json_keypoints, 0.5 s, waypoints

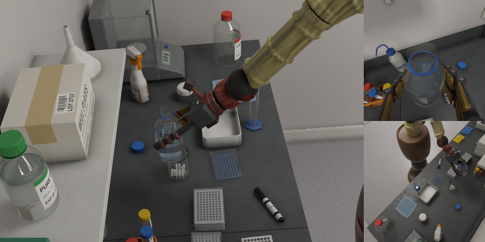R 737 -168 234, 79 -5 -61, -18 -97 -17, 71. Camera 629 787 1132, 4 -75 -66, -100 2 -8
{"arm": {"points": [642.4, -162.9, 307.5, 745.7, -124.4, 241.9, 729.0, -212.5, 226.8]}}

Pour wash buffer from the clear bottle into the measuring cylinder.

{"arm": {"points": [577.8, -218.6, 326.2, 687.9, -196.5, 267.2, 652.2, -262.0, 233.1]}}
